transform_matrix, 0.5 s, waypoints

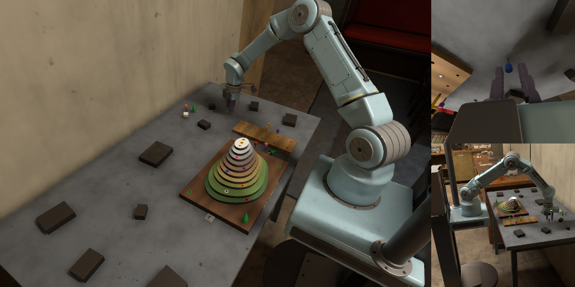R 590 -207 842, 2 0 -100, 87 -50 1, 23. Base. Camera 165 674 1445, 37 -67 -64, -85 -52 5
matrix: 0.499 0.866 0.017 0.590 0.866 -0.499 0.000 -0.207 0.008 0.015 -1.000 0.842; gripper: 0.023
base: 0.000 0.000 0.000

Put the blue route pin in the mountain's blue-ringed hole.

matrix: 0.499 0.866 0.017 0.591 0.866 -0.499 0.000 -0.208 0.008 0.015 -1.000 0.835
